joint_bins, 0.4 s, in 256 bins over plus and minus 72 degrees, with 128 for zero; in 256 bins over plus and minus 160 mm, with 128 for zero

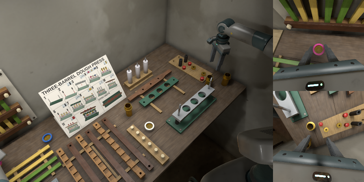R joints 108 33 -112 58 -71 88 -64, 761 -344 138, 0 0 -100, 100 -7 0, 73. L joints 110 81 -124 50 -86 44 12, 556 964 58, 46 39 -80, 65 -76 0, 52. Torso joints 583. Base. Camera -39 345 997, 65 -14 -75, -28 -96 -6

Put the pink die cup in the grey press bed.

128 128 128 128 128 128 128 145 142 142 138 173 95 152 157 84 128 128 128 128
